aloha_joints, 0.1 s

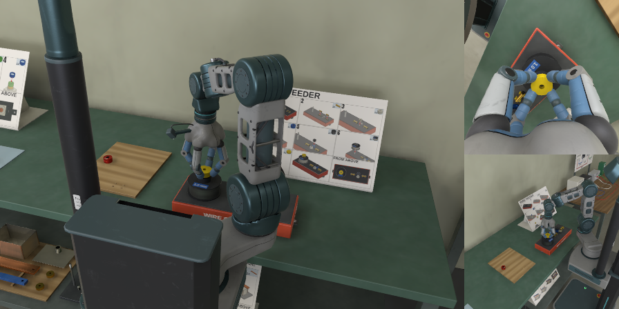R joints 41 -83 -3 123 0 61 49, 399 86 130, 0 0 -100, 99 -11 0, 33, tips 0 -26 157, 26 0 157, 0 27 157, -26 0 157. Torso joints 575. Base. Camera -602 -228 816, 83 19 -52, 25 -97 5
[0.707, -1.441, -0.054, 2.140, -0.004, 1.059, 0.848, 0.21, 0.000, -0.026, 0.157, 0.026, 0.000, 0.157, 0.000, 0.027, 0.157, -0.026, 0.000, 0.157, 0.575, 0.000, 0.000, 0.000]

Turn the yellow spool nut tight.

[0.686, -1.414, -0.070, 2.154, -0.004, 1.056, 1.307, 0.12, 0.000, -0.016, 0.153, 0.009, -0.001, 0.149, 0.000, 0.010, 0.150, -0.008, -0.001, 0.149, 0.576, 0.000, 0.000, 0.000]
